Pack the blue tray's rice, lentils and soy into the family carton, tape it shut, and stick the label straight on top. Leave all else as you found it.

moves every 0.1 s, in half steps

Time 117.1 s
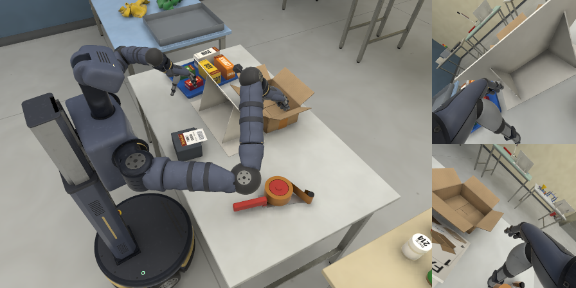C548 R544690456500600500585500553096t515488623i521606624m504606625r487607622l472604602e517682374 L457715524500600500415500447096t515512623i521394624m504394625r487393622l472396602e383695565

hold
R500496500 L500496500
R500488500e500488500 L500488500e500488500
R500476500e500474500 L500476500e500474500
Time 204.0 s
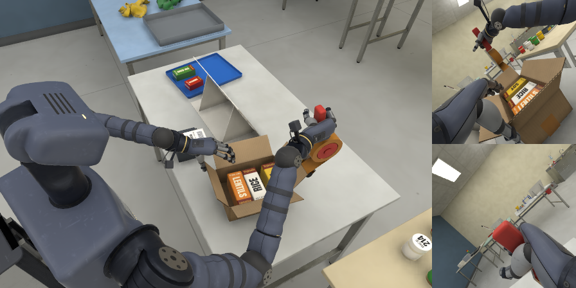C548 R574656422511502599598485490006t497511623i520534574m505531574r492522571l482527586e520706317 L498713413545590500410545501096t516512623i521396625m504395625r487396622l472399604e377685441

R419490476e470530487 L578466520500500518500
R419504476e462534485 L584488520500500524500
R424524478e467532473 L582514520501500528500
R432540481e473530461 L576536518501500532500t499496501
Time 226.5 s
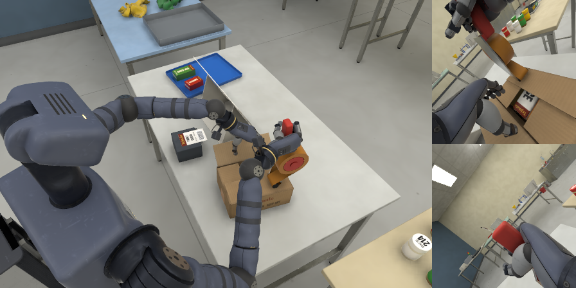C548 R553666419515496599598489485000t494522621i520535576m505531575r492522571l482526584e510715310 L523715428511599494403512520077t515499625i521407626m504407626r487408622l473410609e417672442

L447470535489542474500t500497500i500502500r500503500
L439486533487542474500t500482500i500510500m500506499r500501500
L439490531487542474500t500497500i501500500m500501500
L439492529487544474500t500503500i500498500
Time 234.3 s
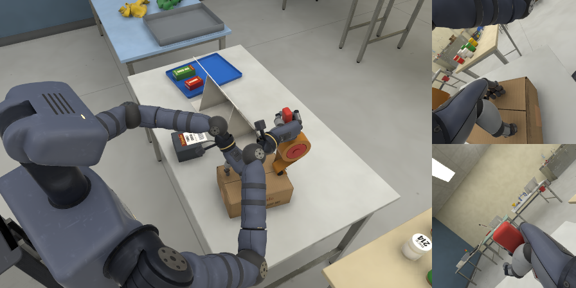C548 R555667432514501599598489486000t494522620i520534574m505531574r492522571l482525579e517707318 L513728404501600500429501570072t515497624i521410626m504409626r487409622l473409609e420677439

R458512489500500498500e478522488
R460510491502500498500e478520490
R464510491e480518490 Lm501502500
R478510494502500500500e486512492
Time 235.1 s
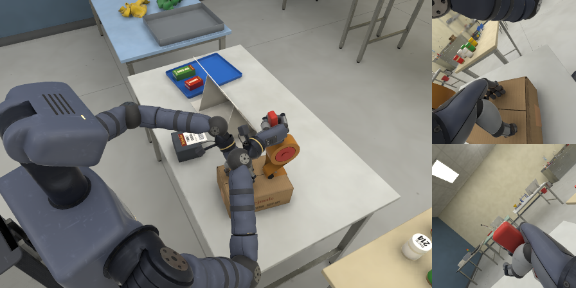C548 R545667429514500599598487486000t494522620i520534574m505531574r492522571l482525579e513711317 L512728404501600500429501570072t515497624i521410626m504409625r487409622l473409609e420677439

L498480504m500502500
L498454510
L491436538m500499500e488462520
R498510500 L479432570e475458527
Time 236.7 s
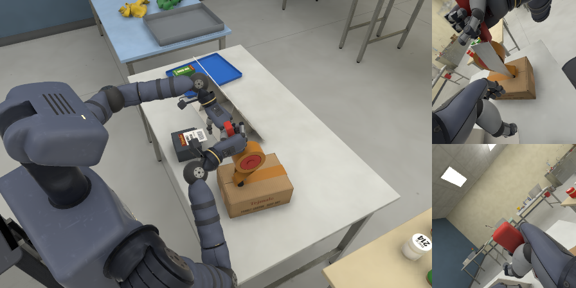C548 R510667420514498599597480486000t494522620i520534574m505531574r492523571l482525579e497720313 L496710441500600500428500570072t515497624i521410626m504410625r487409622l473409609e404666448

R438510485504500492500e468514487
R438510483504500492500e468514485
R438510483504500492500e470514487
R436510483504500492500e472512487
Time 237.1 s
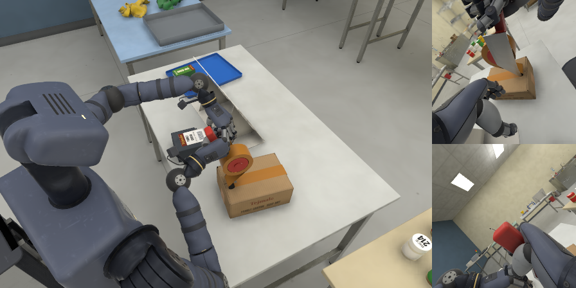C548 R497667416514495599595473485000t494522620i520534574m505531574r492523571l482525579e491723311 L497710441500600500429500570072t515497624i521410626m504410625r487409622l473409609e404666448

R428514481506500488500e472512483
R416518478508500482500e472512479
R407522476508500478500e474510479
R403522476508498478500e478508482
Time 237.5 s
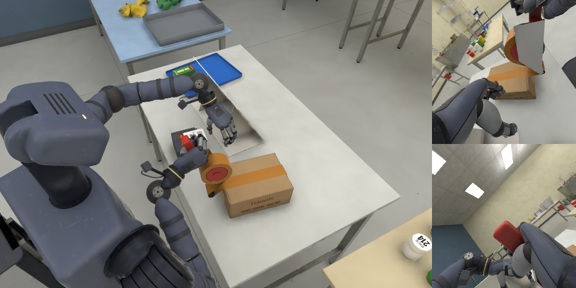C548 R478671411513488599590460484000t494522620i520535575m505531574r492522571l482524578e485725307 L497710442500600500429500570072t515497624i521410626m504410625r487409622l473409609e404666448

R403516474509498474500
R407522474509500470500
R420536478509500466500
R434546481511498464500
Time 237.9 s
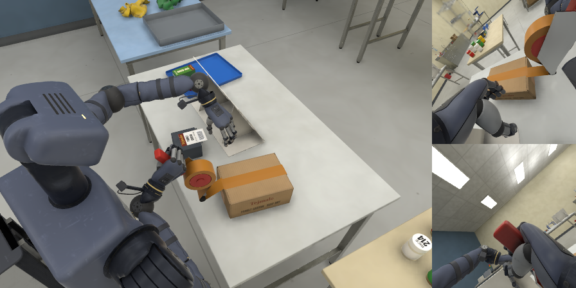C548 R459677405509479597579442480000t494522620i520535575m505531574r492522571l482524578e482726305 L497710441500600500429500570072t515497624i521410626m504410625r487409622l473409609e404666448

R442552485511498462500
R446550485509498464500
R456542489505498470500
R468530493504500478500
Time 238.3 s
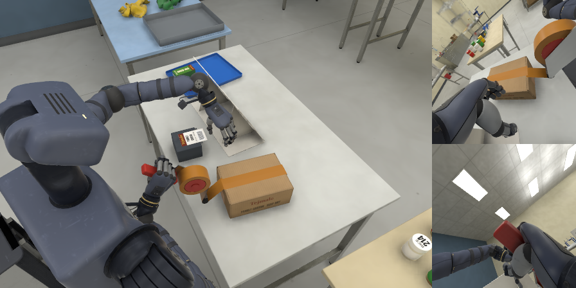C548 R449687402503471596564427476000t494522620i520535575m505531574r492522571l482524578e485725305 L497710442500600500429500570072t515497624i521410626m504410625r487409622l473409609e404666448

R482514494504500486500
R494504498
hold
hold
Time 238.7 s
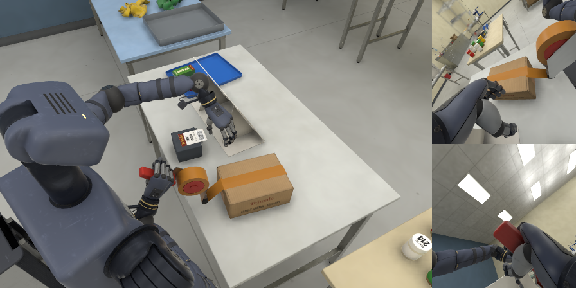C548 R447688402502470595562426475000t494522620i520535575m505531574r492522571l482524578e485725305 L497710442500600500429500570072t515497624i521410626m504410625r487409622l473409609e404666448

R498500500500498488500
R496500500500496480500
R496502498501494474500
R496502498501494472500 L500500500
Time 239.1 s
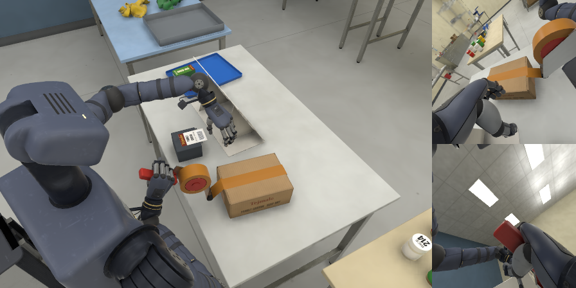C548 R446689402495469595552418476000t494522620i520535575m505531574r492522571l482524578e490724306 L497710442500600500429500570072t515497624i521410626m504410625r487409622l473409609e404666448

R508500504500496478500
R520494508500496486500
R530492507500498494500
R532492509
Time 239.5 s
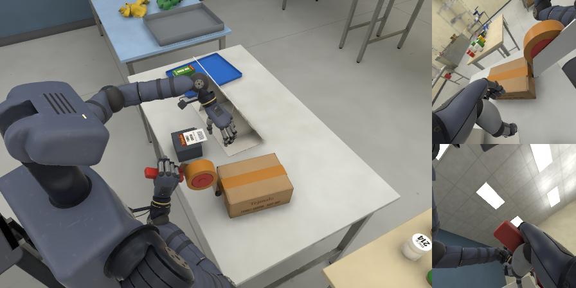C548 R451688403491469595547415477000t494522621i520535575m505531574r492522571l482524578e497722306 L497710442500600500428500570072t515497624i521410626m504410625r487409622l473409609e404666448

R528490507502500490500
R522486506504500480500
R518486504504500478500
R514488504504500482500
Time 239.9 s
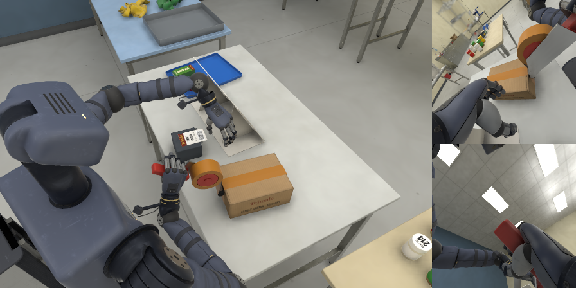C548 R455685404487468594538411474000t496520621i520535575m505530574r492522571l482524577e504719307 L497710442500600500428500570072t515497624i521410626m504410625r487409622l473409609e404666448

R508494504502500488500
hold
hold
R488498496t496504499
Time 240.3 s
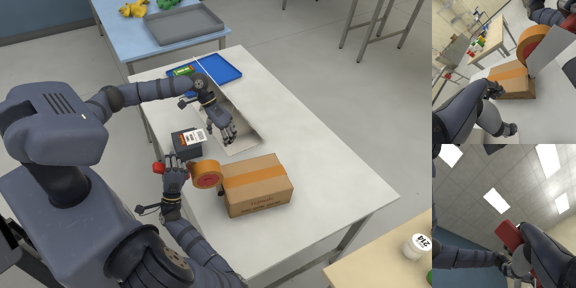C548 R456685405487468594537411474000t496520621i520535575m505530574r492522571l482524577e505718307 L497710442500600500428500570072t515497624i521410626m504410625r487409622l473409609e404666448

R474498493502500492500
R466500491
R468500491
R480498494
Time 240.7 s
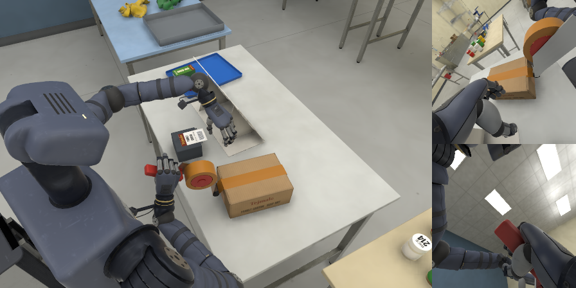C548 R449685403487467593535410473000t495520621i520535575m505531574r492522571l482524577e502720307 L497710442500600500429500570072t515497624i521410626m504410625r487409622l473409609e404666448

hold
hold
hold
R494506498496496490500
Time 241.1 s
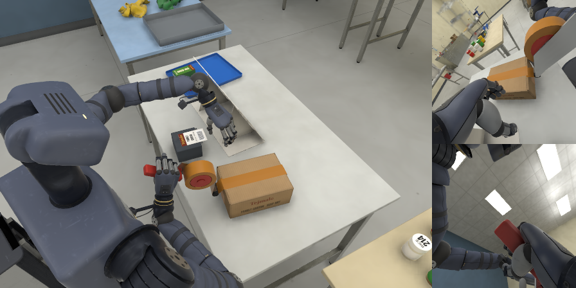C548 R449685403486467593535410474000t495520621i520535575m505531574r492522571l482524577e501720308 L497710442500600500429500570072t515497624i521410626m504410625r487409622l473409609e404666448

R490514498494492484500
R494518498494492484500
R502516502494492484500
R512506504
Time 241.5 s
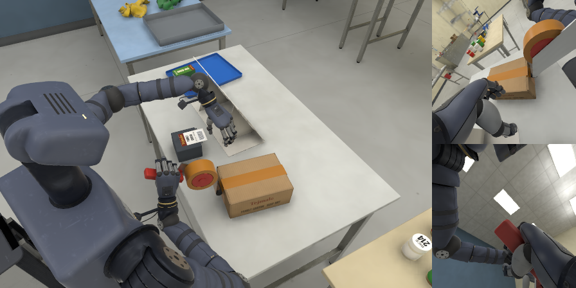C548 R448689403478473594527406479000t495520621i520535575m505531574r492522571l482524577e506718307 L497710442500600500429500570072t515497624i521410626m504410625r487409622l473409609e404666448

R518494506498498494500
R520488506498500496500
R518488506
R512492504
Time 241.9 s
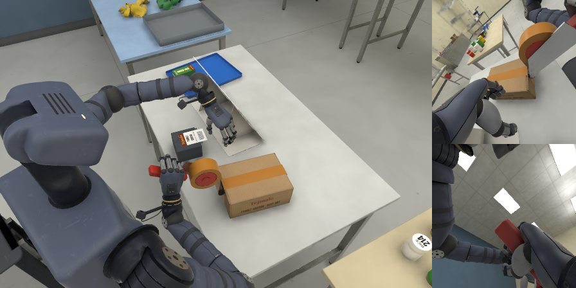C548 R451687404478474594528406480000t495520621i520536576m505531574r493522571l482524577e509716306 L496710442500600500428500570072t515497624i521410626m504410625r487409622l473409609e404666448

hold
R504498500
hold
hold
R506494502502500490500
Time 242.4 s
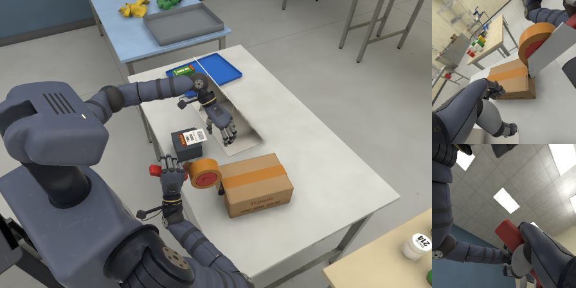C548 R452687404478474594529406480000t495520621i520536576m505531574r493522571l482524577e509716306 L497710442500600500428500570072t515497624i521410626m504410625r487409622l473409609e404666448

R510488504
R510490502
hold
hold
hold
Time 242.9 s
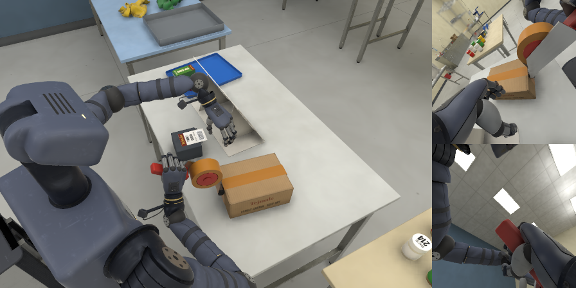C548 R453686404478473594528406480000t496519621i520536576m505531574r493522571l482524577e510716306 L497710442500600500428500570072t515497624i521410626m504410625r487409622l473409609e404666448

R506514502500500494500
R510528504498500496500
R520520506496500502500
R532502509496498510500
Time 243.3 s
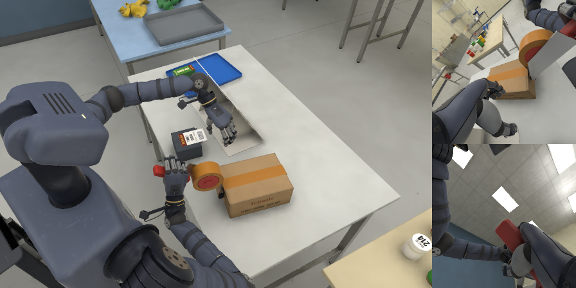C548 R455690405479474594532407481000t496519621i520536576m505531574r493522571l482524577e509716306 L497710442500600500429500570072t515497624i521410626m504410625r487409622l473409609e404666448

R544484513494498516500
R552472515492500520500
R548470513492500518500
R538476509494500512500
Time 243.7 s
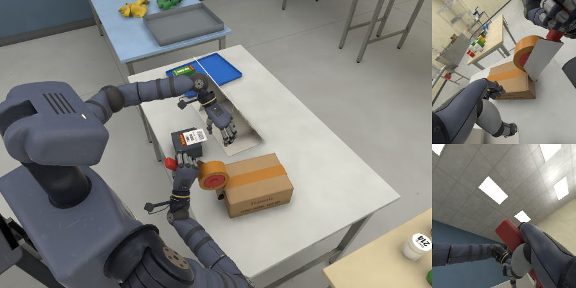C548 R465685408484475596549414486000t496519621i520536576m505531574r493522571l482524577e510716304 L497710442500600500429500570072t515497624i521410626m504410625r487409622l473409609e404666448

R522488506
R508496502500500496500
hold
hold
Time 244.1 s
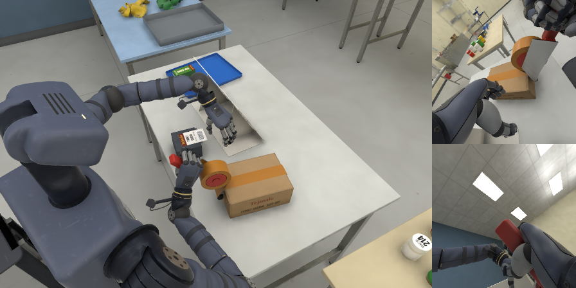C548 R467684408485476596553416487000t496519621i520536576m505531574r493522571l482524577e510716304 L496710442500600500428500570072t515497624i521410626m504410625r487409622l473409609e404666448

R484494496
R468484489500500492500
R464464477498496498500
R471448465496490504500
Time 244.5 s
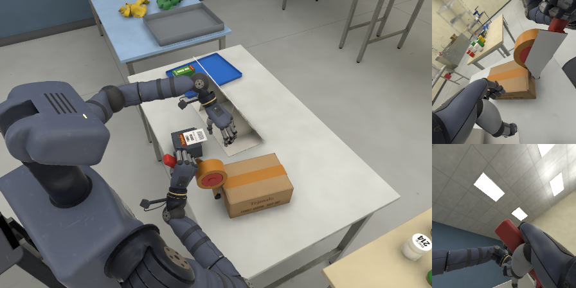C548 R462680406484476596553416488000t496519621i520536576m505531574r493522571l482524577e508717303 L497710442500600500429500570072t515497624i521410626m504410625r487409622l473409609e404666448

R491434456494486510500
R509426450492484514500
R515422450492482516500
R515424452492482514500
